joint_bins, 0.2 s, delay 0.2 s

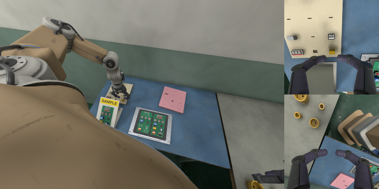R joints 109 45 -117 124 -71 3 29, 318 -292 201, 0 0 -100, -74 67 0, 18, tips 0 -18 130, 0 17 131. L joints 82 63 -121 109 -54 -15 -111, 278 408 48, 0 0 -100, 46 -89 0, 25, tips 0 21 130, 0 -20 130. Torso joints 596. Base. Head 40 55. Camera 72 47 655, 44 37 -82, 64 -77 0

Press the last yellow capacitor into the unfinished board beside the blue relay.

128 128 128 128 128 128 128 36 128 128 128 128 128 128 125 127 128 126 131 127 127 50 128 128 128 128 128 128 128 128 128 128 128 128
